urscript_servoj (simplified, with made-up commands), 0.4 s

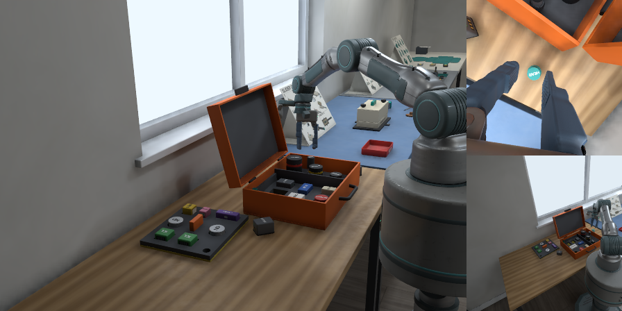R joints 31 69 51 9 71 32, 641 -332 94, -9 22 -97, 92 39 0, 45. Torso joints 252. Base. Camera -247 1276 685, 58 -75 -32, -80 -60 -3
servoj([0.5476, 1.1971, 0.8901, 0.1489, 1.2466, 0.5580])
rq_move(127)
set_torso([0.252])
set_base([0.000, 0.000, 0.0000])

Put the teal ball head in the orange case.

servoj([0.5496, 1.2690, 0.8656, 0.1510, 1.2013, 0.5490])
set_base([0.000, 0.000, 0.0003])
